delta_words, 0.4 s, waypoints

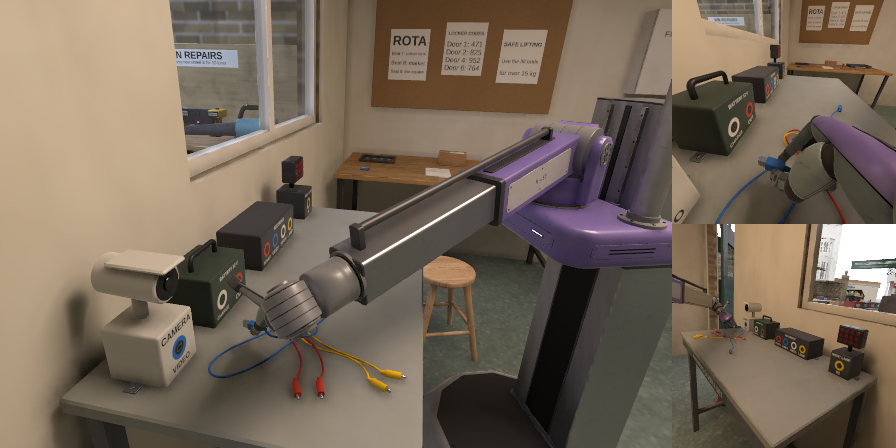R -134 454 612, -54 80 25, 36 -5 93, 0, tips 16 36 122, 16 62 122, 7 34 77, -8 30 71, -17 31 62. Base. Camera 514, 1 37 93, 100 -3 0

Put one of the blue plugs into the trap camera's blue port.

R up 2 near 3 tipnear 2t501508497i501492498m500500500r500500499l500500501 B500500500
